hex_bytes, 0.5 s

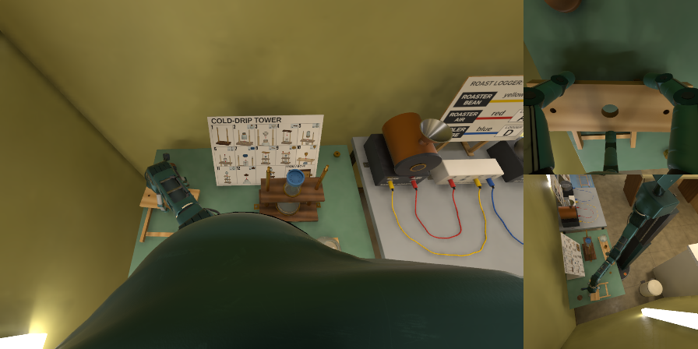R -357 829 365, 0 100 1, 82 0 -57, 111, tips 0 -62 154, 50 29 153, -62 36 152. Base. Camera 1610, 0 88 47, 100 0 0

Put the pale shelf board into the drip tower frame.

90483F7ED8097FD888599800800800800800800800800800800800800
